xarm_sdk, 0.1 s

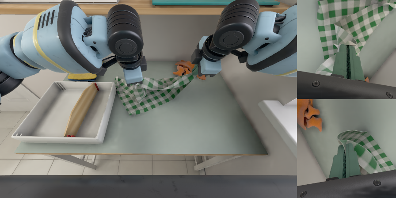R 555 -184 996, 43 -1 -90, -90 4 -43, 2. L 515 56 985, 35 4 -94, 91 22 35, 3. Base. Head 0 52. Camera 198 0 1278, 61 0 -79, 0 -100 0
right.set_servo_cartesian([555.1, -184.0, 995.7, -154.8, 0.7, -92.2])
right.set_gripper_position(15)
left.set_servo_cartesian([515.4, 55.6, 985.1, 159.5, 2.4, 102.9])
left.set_gripper_position(23)
base.move(0.0, 0.0, 0.0)
head.move(0.0, 52.1)

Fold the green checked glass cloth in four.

right.set_servo_cartesian([540.5, -169.7, 1025.4, -155.0, 0.2, -91.2])
right.set_gripper_position(0)
left.set_servo_cartesian([522.2, 81.8, 1019.1, 156.8, 1.1, 95.4])
left.set_gripper_position(39)
base.move(-0.1, 0.0, 0.0)
